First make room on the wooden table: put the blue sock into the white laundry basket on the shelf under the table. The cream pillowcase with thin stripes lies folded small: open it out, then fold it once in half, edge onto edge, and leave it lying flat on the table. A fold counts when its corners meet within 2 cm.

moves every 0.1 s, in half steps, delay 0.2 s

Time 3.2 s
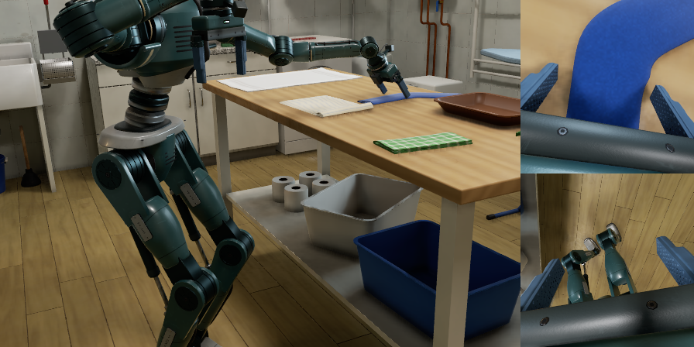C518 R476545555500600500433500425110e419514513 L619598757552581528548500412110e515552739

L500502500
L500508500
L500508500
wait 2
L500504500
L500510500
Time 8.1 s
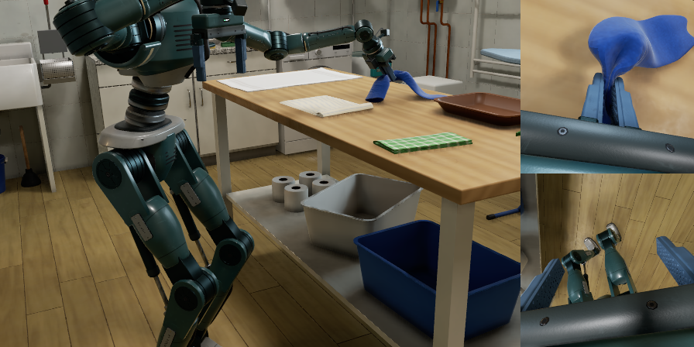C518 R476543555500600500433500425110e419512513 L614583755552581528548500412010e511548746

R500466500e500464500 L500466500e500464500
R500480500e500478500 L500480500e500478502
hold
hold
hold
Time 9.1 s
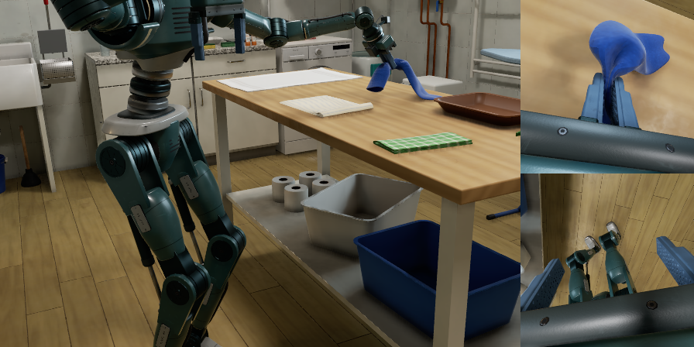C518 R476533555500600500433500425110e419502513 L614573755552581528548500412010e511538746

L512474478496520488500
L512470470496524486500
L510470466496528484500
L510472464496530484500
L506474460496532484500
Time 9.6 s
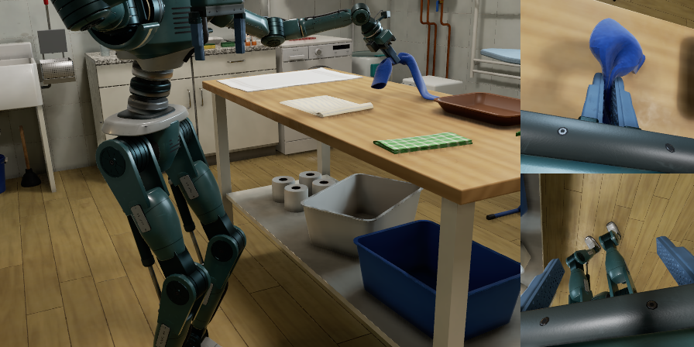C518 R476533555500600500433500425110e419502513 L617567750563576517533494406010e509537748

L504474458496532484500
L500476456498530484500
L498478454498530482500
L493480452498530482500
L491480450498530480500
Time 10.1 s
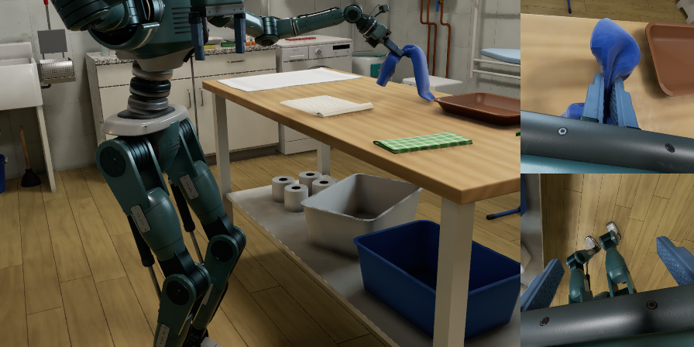C518 R476533555500600500433500425110e419502513 L618560739576565495504488401009e503537753

L489482448500528480500
L487484446502526478500
L483484442502526476500
L477484440500526476500
L473486438502524476500
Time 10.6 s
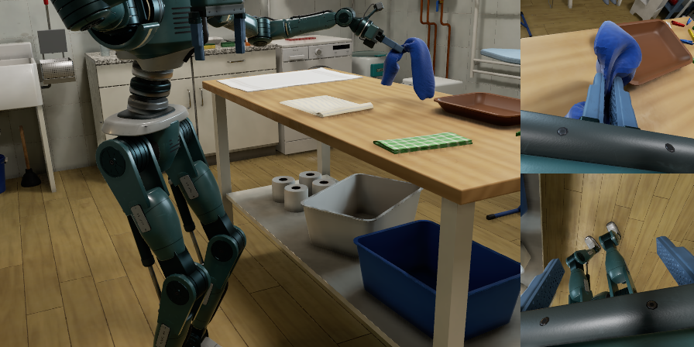C518 R476533555500600500433500425110e419502513 L615555724583550474476491403008e498537757

L469488436502522476500
L463490434502522474500
L459490432502522474500
L451490431504522474500
L445488431504522472500
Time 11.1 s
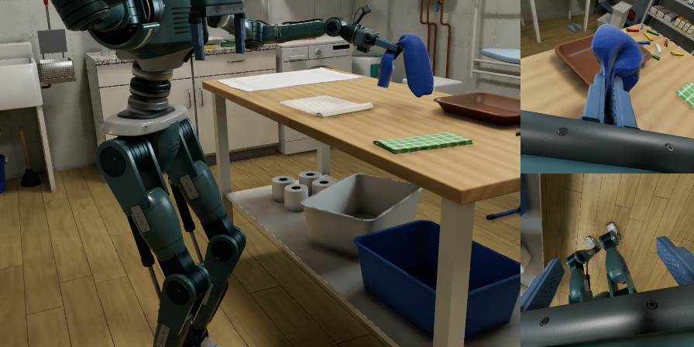C518 R476533555500600500433500425110e419502513 L606552707585530457455501411008e491540760

L439490431502522472500
L435488429502522474500
L427488429502520474500
L423486433502520472500
L417490435504520472500
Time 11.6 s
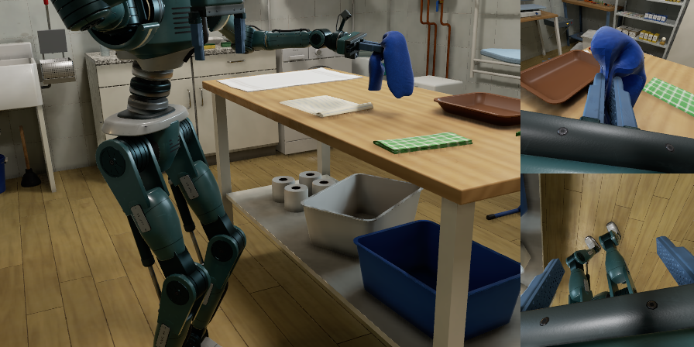C518 R476533555500600500433500425110e419502513 L590548688580510441440517422008e484543761

L415494439504518474500
L411496445504516476500
L409500449504516476500
L410508455504514476500
L410516459506510476500
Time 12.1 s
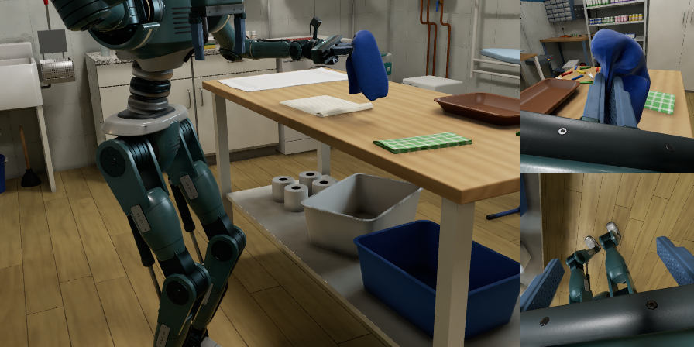C518 R476533555500600500433500425110e419502513 L567546671570493429435535433008e474549761

L408524465508506478500
L410530471508502480500
L412538477510500482500
L416542481514498484500
L418548483516494486500
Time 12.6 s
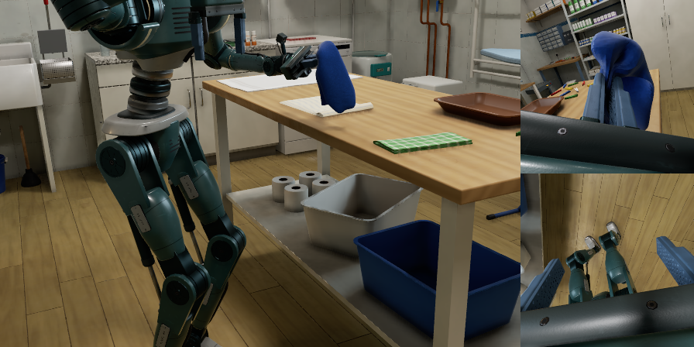C518 R476533555500600500433500425110e419502513 L541553661563484424440552439008e458555759

L420550487516492486500
L426548491518492488500
L436544493518492492500
L454536496514494494500
L468524498510496496500
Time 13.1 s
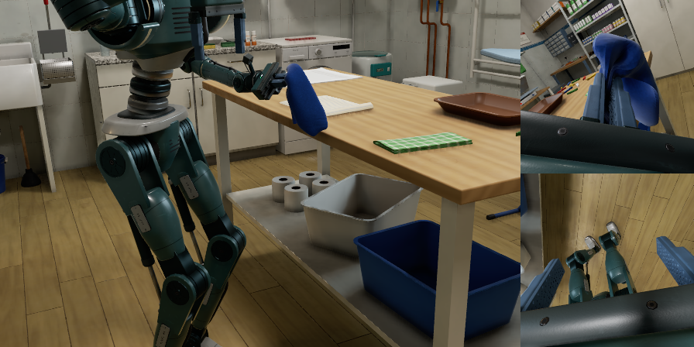C518 R476533555500600500433500425110e419502513 L519566658567488426451568445008e436557754

L484514498506498498500
hold
hold
hold
hold
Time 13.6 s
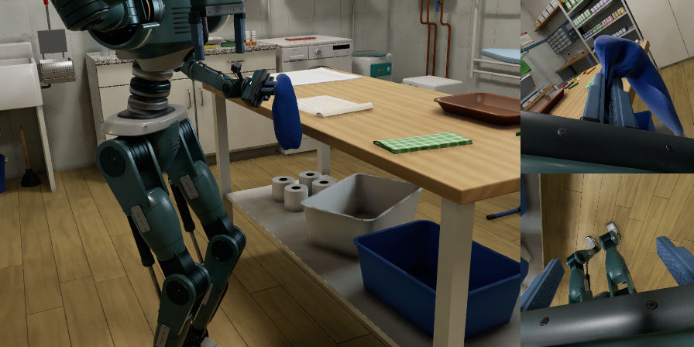C518 R476533555500600500433500425110e419502513 L513571657568491428454572448008e427555751

R500502500
R500508500e500508500 L500506500e500506500
R500516500e500516500 L500516500e500516500
R500524500e500526500 L500526500e500526500
R500532500e500534500 L500532500e500534500
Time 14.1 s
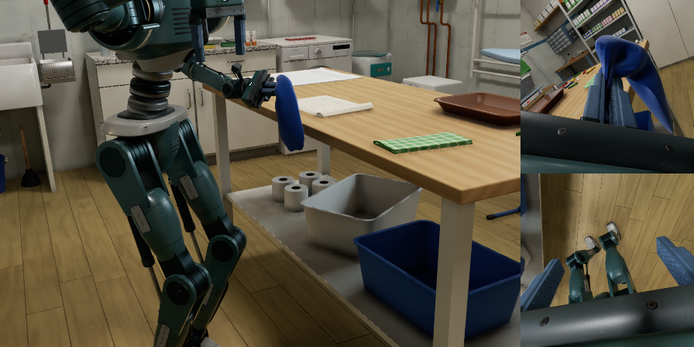C518 R476535555500600500433500425110e419503513 L513572657568491428454572448008e428556751

R500540500e500540500 L500540500e500540500
R500546500e498542500 L500546500e502542500
R500552500e498544500 L500552500e502544500
R500548500e498544500 L500548500e502544500
R500542500e500542500 L500540500e500542500
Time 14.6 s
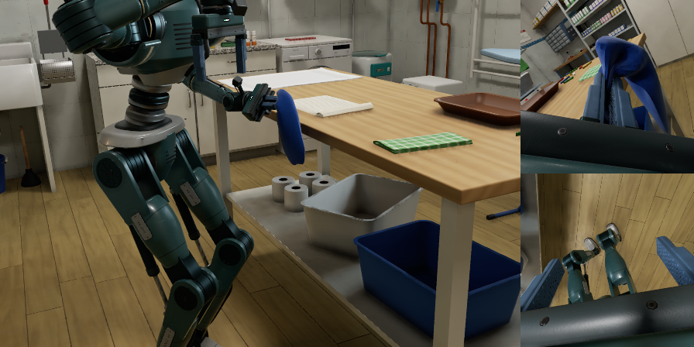C518 R476546555500600500433500426110e418513513 L513583657568491428454572448008e428565751

R500544500e500544500 L500542500e500542500
R500540500e500542500 L500540500e498540500
R500538500e500540500 L500540500e500540500
R500540500e500540500 L500542500e500540500
R500540500e500540500 L500540500e500540500
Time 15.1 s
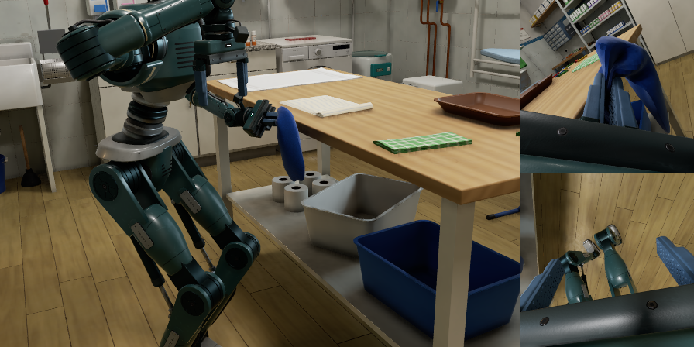C518 R476558555500600500433500425110e418525513 L513595657568491428454572448008e428577751

R500538500e500540500 L500538500e498540500
R500540500e500540500 L500540500e500540500
R500540500e500540500 L500540500e500540500
R500542500e500540500 L500540500e500540500
R500538500e500540500 L500538500e500540500
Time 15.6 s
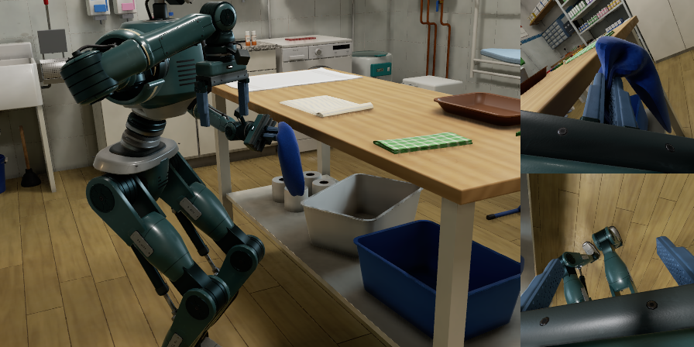C518 R476569555500600500433500425110e418536513 L513606657568491428454572448008e428588751

R500540500e500542500 L500540500e500540500
R500538500e500540500 L500538500e500538500
R500538500e500538500 L500538500e500538500
R500538500e500538500 L500538500e500538500
R500538500e500538500 L500538500e500538500
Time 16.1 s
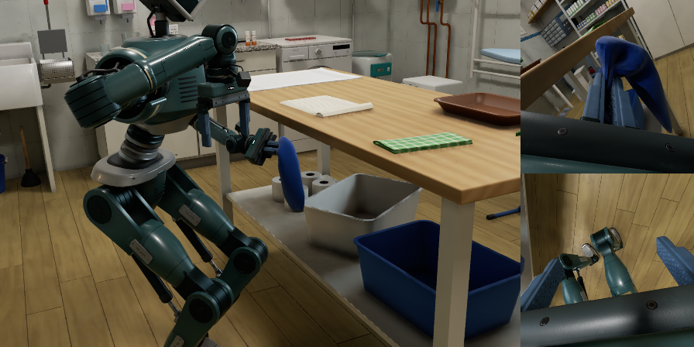C518 R476580555500600500433500425110e418547513 L513617657568491428454572448008e428599751

R500538500e500538500 L500538500e500538500
R500538500e500538500 L500538500e500538500
R500536500e500538500 L500538500e500538500
R500536500e500538500 L500538500e500538500
R500538500e500538500 L500538500e500538500
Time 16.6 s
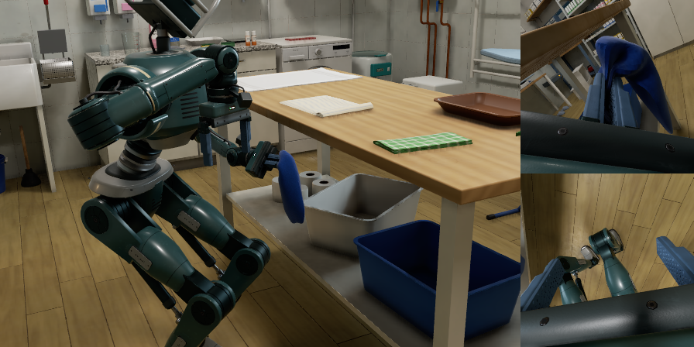C518 R476591555500600500433500425110e418558513 L513628657568491428454572448008e428610751

R500536500e500536500 L500534500e498538500
R500530500e502536500 L500528500e498536502
R500520500e502528500 L500520500e498528502
R500510500e500514500 L500510500e498514500
Le500504500
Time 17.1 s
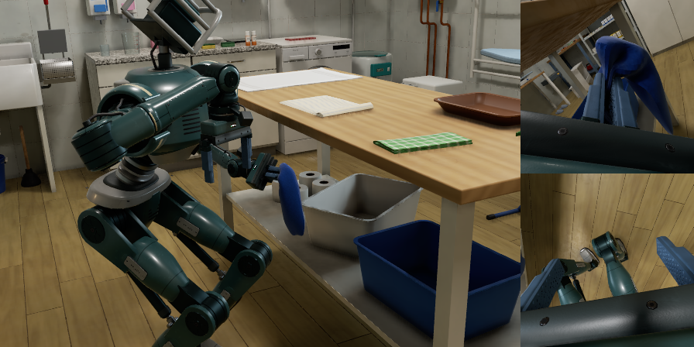C518 R476600555500600500433500425110e419568513 L513637657568491428454572448008e428621751

hold
hold
hold
hold
hold
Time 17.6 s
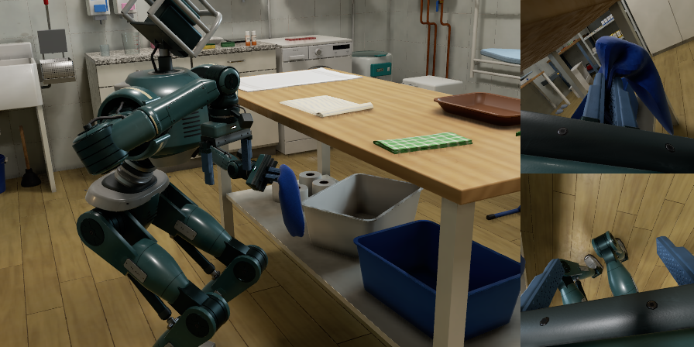C518 R476601555500600500433500425110e419570513 L513638657568491428454572448008e428622752

L514508512508496496500
L528514524514490492500
L540518536520488488500
L550518545524488486500
L557516551528488486500
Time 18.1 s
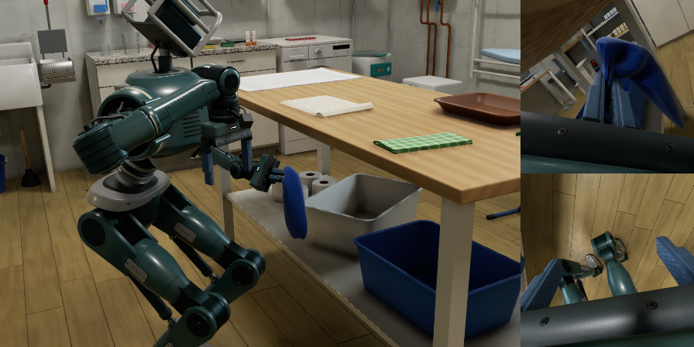C518 R476601555500600500433500425110e419570513 L517640661571493430459577451008e427623751

L561514555530488486500
L559510555528486486500
L559508555528486488500
L559508553530486488500
L559508553530486488500
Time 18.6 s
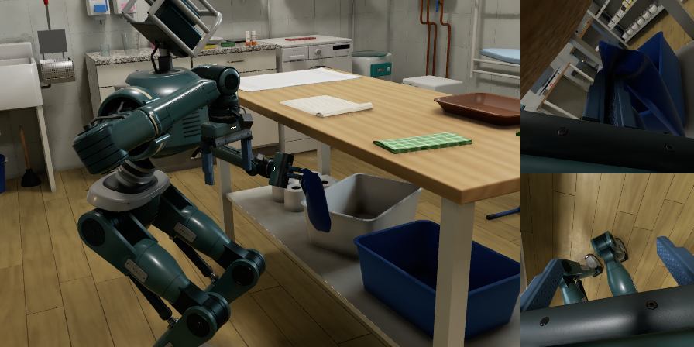C518 R476601555500600500433500425110e419570513 L533644676579500438475592469008e430624752

L557506553530486488500
L555508553530486490500
L555508551528484490500
L555506551528484490500
L553506553530484492500
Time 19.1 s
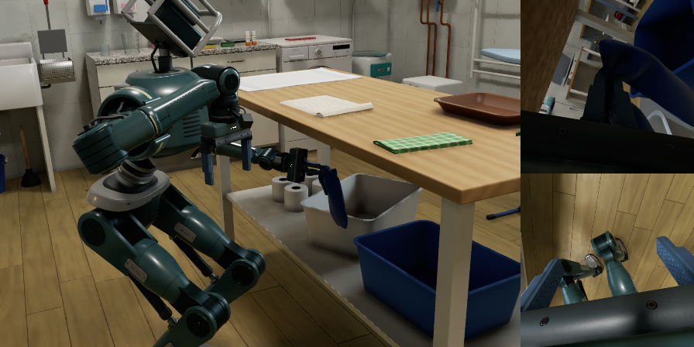C518 R476601555500600500433500425110e419570513 L549646691586508450488599494007e435627752

L551506553530482494500
L549506553528482496500
L547506554530482496500
L545502556530482498500
L543500554528482500500e522518486
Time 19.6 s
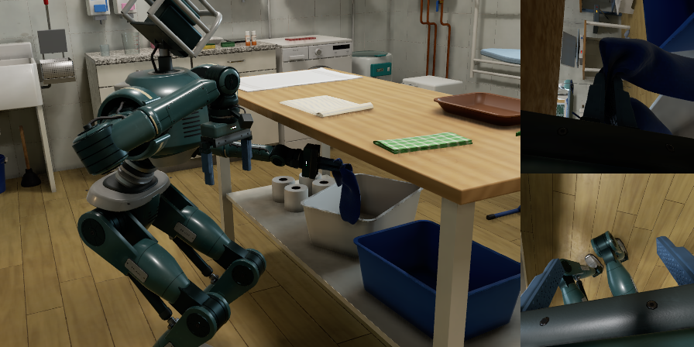C518 R476601555500600500433500425110e419570513 L564647706594513468493598519007e441631749

L539498554530482500500e522520484
L535500556530480502500e522516488
L533502556528480504500e524512490
L531504556526480506500
L527508554524478510500
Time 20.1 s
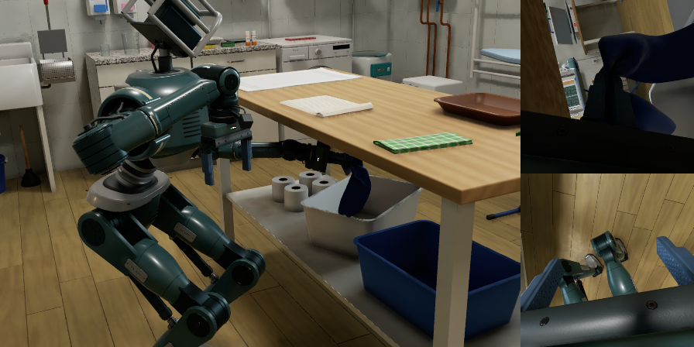C518 R476601555500600500433500425110e419570513 L574648721597520489487589544007e447636746

L525516554522478512500
L523526552522478516500
L521534548520478520500
L516540546516478522500
L512548542514480522500
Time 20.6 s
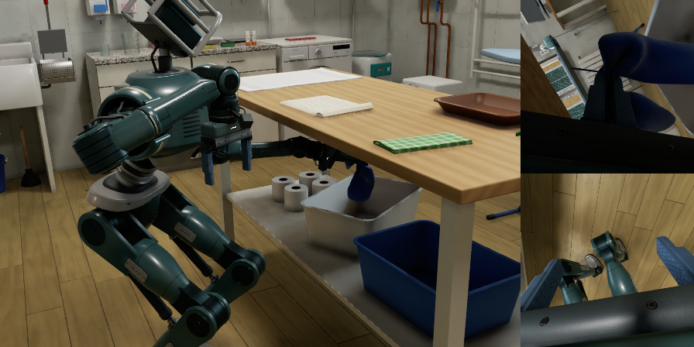C518 R476601555500600500433500425110e419570513 L581652736594531514467575557007e455638744

L510552538512480524500
L506554536512480528500
L504554534510482528500
L500554530508482528500e540504488
L498552526508484530500e540502486
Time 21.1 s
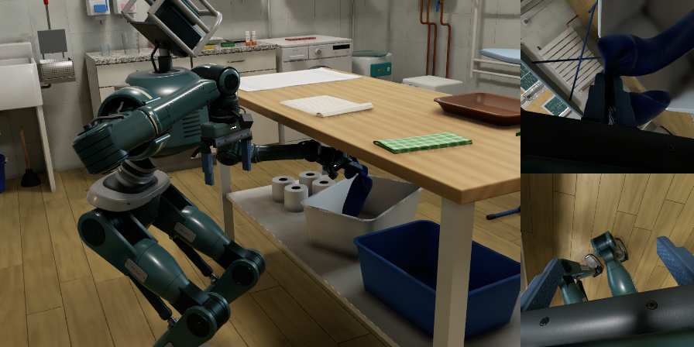C518 R476601555500600500433500425110e419570513 L584666747580547536441557557007e465640742

L496550524508486532500e540498488
L494548524504486532500e542496490
L492548520502488532500e542496490
L492544514500492532500e540494490
L492540510498494532500
